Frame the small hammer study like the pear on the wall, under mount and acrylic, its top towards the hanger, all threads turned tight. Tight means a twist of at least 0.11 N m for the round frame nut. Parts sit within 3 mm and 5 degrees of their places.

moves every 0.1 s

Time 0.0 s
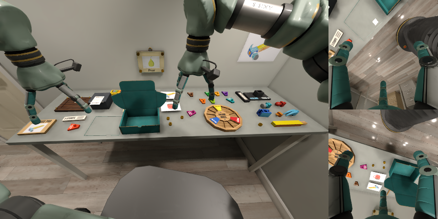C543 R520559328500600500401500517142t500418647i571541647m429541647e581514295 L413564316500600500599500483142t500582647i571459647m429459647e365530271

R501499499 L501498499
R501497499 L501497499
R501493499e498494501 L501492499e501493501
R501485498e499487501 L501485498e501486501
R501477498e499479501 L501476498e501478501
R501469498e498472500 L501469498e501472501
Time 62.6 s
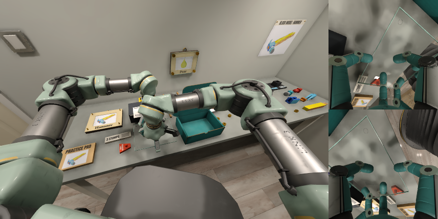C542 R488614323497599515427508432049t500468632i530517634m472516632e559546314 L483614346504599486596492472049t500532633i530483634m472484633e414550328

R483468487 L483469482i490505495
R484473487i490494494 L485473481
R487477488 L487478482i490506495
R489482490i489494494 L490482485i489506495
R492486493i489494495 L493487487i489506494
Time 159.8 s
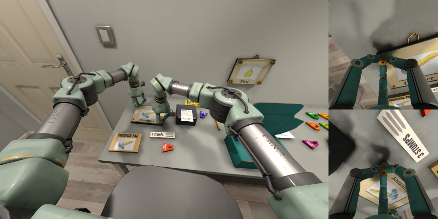C543 R500623360500600500401500483013t500487645i513507645m487508646e554556314 L461622395500600500600500508015t500515646i514492647m488493646e432554331

R501497498500504500500
R501497499500507500500
R501498499501509500500
R501498499501510500500
R501498498500508500500t499514492i478497488m523481482
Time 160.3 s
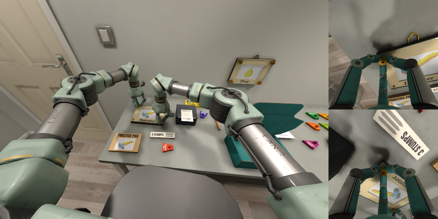C543 R500622360500600500400500492013t500487645i513507645m487508646e554556314 L461622395500600500600500508015t500515646i514492647m488493646e431554331

hold
hold
hold
R501498498500503500500t499515492i477496487m525480479
R501498498500506500500t499516491i476496486m526479478
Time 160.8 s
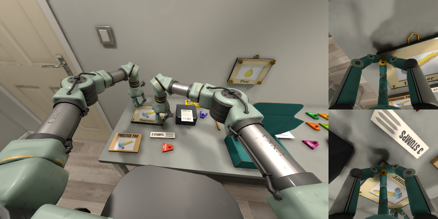C543 R500622360500600500400500495013t500487645i513507645m487508646e554556314 L461622395500600500600500508015t500515646i514492647m488493646e432554331

R501498498501508500500t499516491
R501498498501508500500t499516491m525480480
R501498498500506500500t499516491
R501497499500504500500t499516491
hold
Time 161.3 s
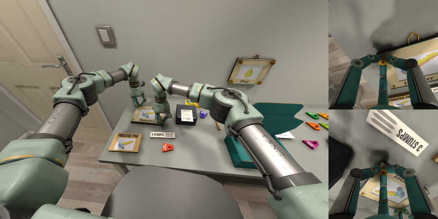C543 R500623360500600500400500503013t500487645i513508645m487508646e554557314 L461622395500600500600500508015t500515646i514492647m488493646e431554331

hold
hold
R501498498500503500500
R501498498500506500500
R501498498500508500500
R501498498500509500500
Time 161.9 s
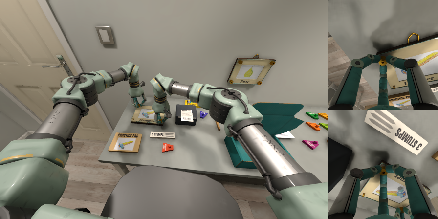C543 R500622360500600500400500507013t500487645i513508645m487508646e554557314 L461622395500600500600500508015t500515646i514492647m488493646e431554331

hold
hold
Rt499516491i475497486m524479479
Rt499517490i479493487m526478476
Rt499519489i487487491m525478477
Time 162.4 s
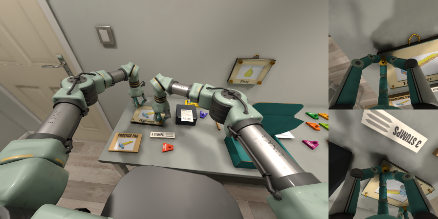C543 R500622360500600500401500512007t500488645i498514640m492504644e554557314 L461623395500600499600500508015t500516646i513493646m487493646e431554331

Ri495483493m517494489 Lt501494498i489504495m507504497
hold
Rt500498503i512495508m497506506
hold
Rt500500503m499505505
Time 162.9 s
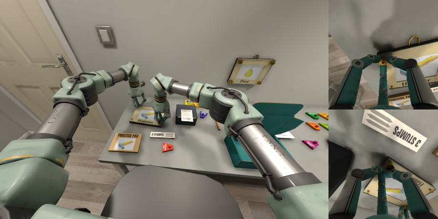C543 R500622360500600500401500513003t500488646i500509643m491501646e554557314 L461622395500600499600500508015t500516647i513493646m487492647e431554331

R501499498500500500500t500504501i507495505m503503502 L501498498
Rt500505500i505495504m506501500
Rt500506499i504495503
Rt500504499i504495502m505501498 L500498498
Rt500510495i495490495m516495491
Rt500515491i489486490m522491486 Lt501493496i490503495m509505495
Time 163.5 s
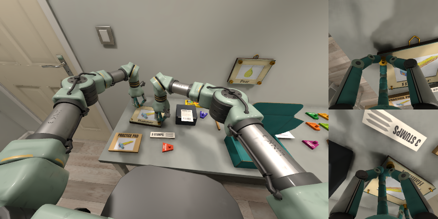C543 R500621361500600500401500513000t500494647i501507645m491501648e554556314 L461623395500600500600500508015t500516647i513493646m486493647e432554331

Rt500508496i497492496m513495493 L500498498500505500500t501492496i488504494m511506494
Rt500503499i503495500m508499497 L500498498500511500500t501491496m512506494
Rt500502499m507499497 L500498498500511500500t501492496i488505494
Rt500503498 Lt501491495m513506493
Ri503495500 Lt501490495i487507493m515506492
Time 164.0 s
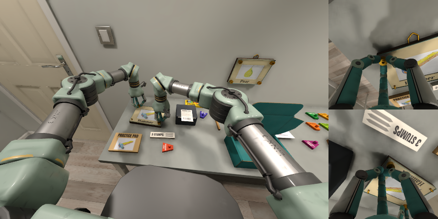C543 R500622361500600500401500513000t500493647i501506644m491501648e554556314 L461623395500600499600500498014t500515646i512492646m486493647e432554331

Lt501488494i486508492m516507491
Lt501488494i485508491m517507490
R501498498500500500500t500503498i503495500 L501498498t501488494
Rm507499497 Lt501488494
Ri504496500
R501499498i503496500
Rm506499497
Lt501491495i488507493m514505493
Rt500499499i506499501m502501498 Lt501492496i490507494m512504494
Rt500491500i514503502m493506499
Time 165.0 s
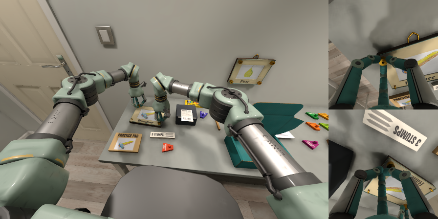C543 R501621361500600500401500513000t500492646i503505644m491501647e554556314 L461623395500600499600500498014t500515646i513492646m487493646e432554331

Rt500485500i519506503m487509500
Rt500486500i519507503m488509500 L500498498
Rt500491500i517507503 Li489507494m513504494
Ri515505504 Lt501490495i487507493m515505492
Ri513504504m499502500 Lt501488494i486508492m516506491
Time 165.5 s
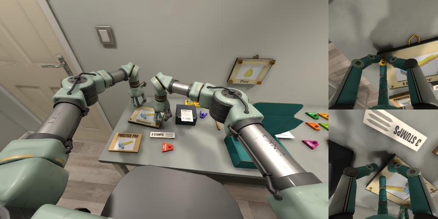C543 R501621361500600500401500513030t500476646i519511645m479510647e554556314 L461623395500600499600500498014t500515646i513493646m487492646e431554331

Lt501492496i489506494m512505494
Rt500501500m501501500
Ri503502501m501500500 Li489505494
Ri501502501
Ri500502501m501500500
Ri499501501
Ri498501501
Ri498501501
Ri498501500
Ri498501500
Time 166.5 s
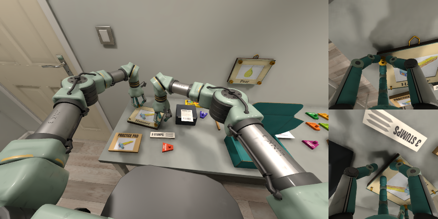C543 R501621361500600500401500513031t500477646i522513648m480512647e554556314 L461623395500600499600500498014t500515646i514493646m488492646e432554331

Ri498500500
Ri498500499
R500499499i499499499 Lm511506494
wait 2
R501499498
hold
Li488504494m511507494
hold
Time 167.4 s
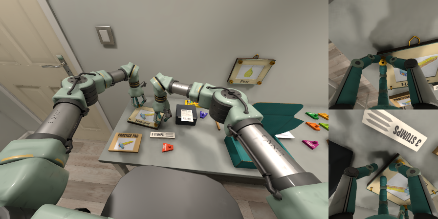C543 R500622361500600500401500513030t500477646i520512647m480512647e554557314 L461623395500600499600500498014t500515646i513492646m487492646e432554331

R501496499t500498500i502501500m499501500
R501489498500499500500
R501484498500494500500
R500483498500487500500
R500486497500478500500
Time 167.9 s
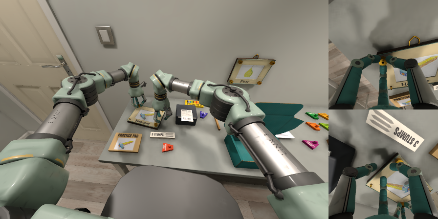C543 R500619360500600500400500509034t500475646i522513647m479512647e554554314 L461623395500600499600500498014t500515646i513492646m487492646e432554331

R500490497500469500500
R499493496500462500500
R499495496500457500500
R499495495500454500500
R499495496500453500500
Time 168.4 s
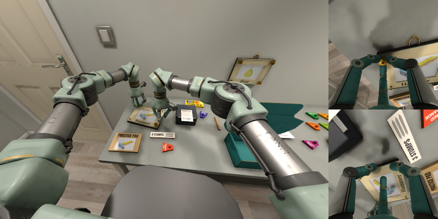C543 R500616360500600500409500458034t500475646i522513647m479512647e554551314 L461623395500600499600500498014t500515646i513492646m487492646e432554331

R499495495500452500500
R499496496500452500500
R498496495500452501500
R498496496500452500500
R499495495500452500500
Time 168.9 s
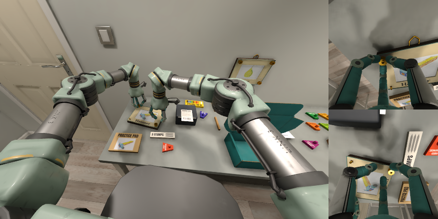C543 R499615359500600500445500416034t500475646i522513647m479512647e554548314 L461623395500600499600500498014t500515646i513492646m487492646e432554331

R499495496500452500500
R499495495500452500500
R499496496500452500500
R499496496500452500500
R499496496500454500500
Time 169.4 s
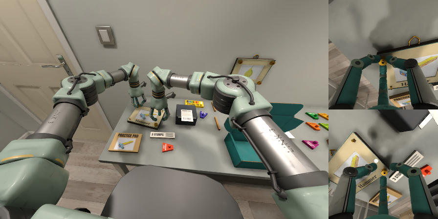C543 R498614358500600500510500401034t500475646i522513647m479512647e553546314 L461623395500600499600500498014t500515646i513492646m487492646e432554331

R499496496500458501500
R499496496500463501500
R500497496500470500500
R500497497500477500500
R500497497500484500500
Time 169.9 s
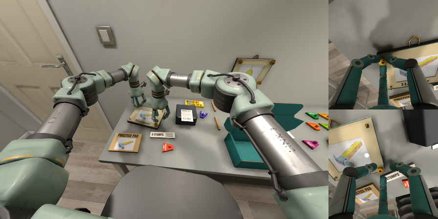C543 R498613357500600500549500413034t500475646i522513647m479512647e553544313 L461623395500600499600500498014t500515646i513492646m487492646e432554331

Lt501492497i488504495m510508494
R501498498
hold
Lt501491496i487505494m511508493
Lt501490495i485506493m513509492
Lt501489494i484506491m515510491
R499499497t500501500i497498499m502498499 Lt501488494i483507491
R494499493t500505498i492495497m508495497 Lt501488494
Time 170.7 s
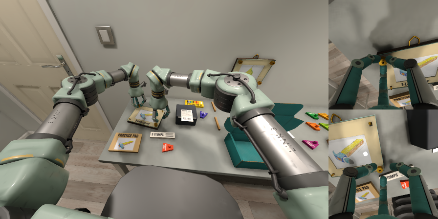C543 R498613357500600500555500417033t500475646i522513647m479512647e553544313 L461623395500600499600500498014t500514646i513492646m487493646e432554331

R489502489t500501500i497498499m503498499 Lt501489494
R486508486t500506498i493495497m508496497
R487514487t500499501i503502501m497502501
R491519490m496502502
R496520494m495503502
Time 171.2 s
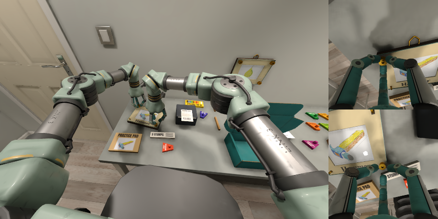C543 R493616353500600500555500417025t500478646i518510645m483510645e551546313 L461623395500600499600500498014t500515646i513492646m487493646e432554331

R499520496
R500515498i501500501
R500510498
hold
hold
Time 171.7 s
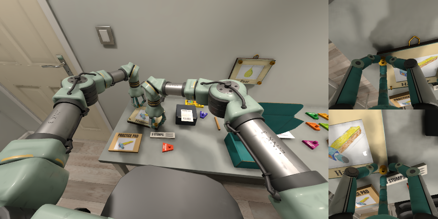C543 R493622353500600500555500417030t500477646i520511647m480512646e550550314 L461623395500600499600500498014t500514646i513492646m487493646e432554331

hold
hold
L501498498500507500500
L501498498500515500500
L501498498500521500500
L501498498500524500500
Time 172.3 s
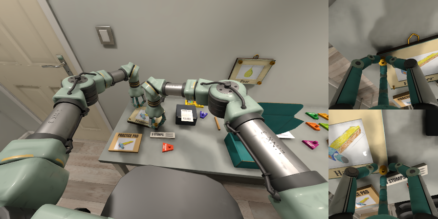C543 R493623353500600500555500417030t500477646i520511647m480512646e550550314 L461623395500600499599500487013t500514645i512491646m487494646e432554331

L501498498500525500500t501493497i489505495m512506494
L501498498500526500500t501493497i490506495m512505494
L501498497500526500500t501493497i491508495m513504494
L501498498500526500500t501493497i491509494m514503494
L501498498500526500500
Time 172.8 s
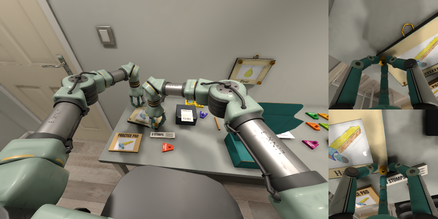C543 R493623353500600500555500417030t500477646i520511647m480512646e550550314 L461623395500600499590500456014t500514645i511489646m486496646e432553332

L501498498500525500500i490511493m515501493
L501498498500496500500t500492496i490512493m516501493
hold
Li490513493m516500493
hold
